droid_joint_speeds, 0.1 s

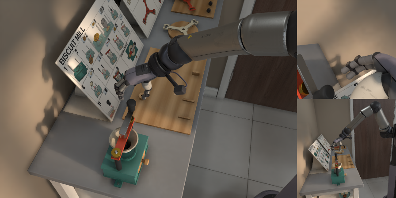R joints 145 6 -55 110 -75 33 76, 438 -490 248, 15 -10 -98, 87 -46 18, 50, tips 13 8 104, 20 70 105, 6 70 105, -9 34 55. Torso joints 847. Base. Camera 668 -31 893, -32 -52 -79, -85 53 -1

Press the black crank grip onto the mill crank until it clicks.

[0.37, -0.34, -0.18, 0.59, 0.30, 0.30, -0.42, 0.38, 0.000, 0.000, 0.000, 0.000, 0.000, 0.000, 0.000, 0.000, 0.000, 0.000, 0.000, 0.000, 0.000, 0.000, 0.000, 0.00]
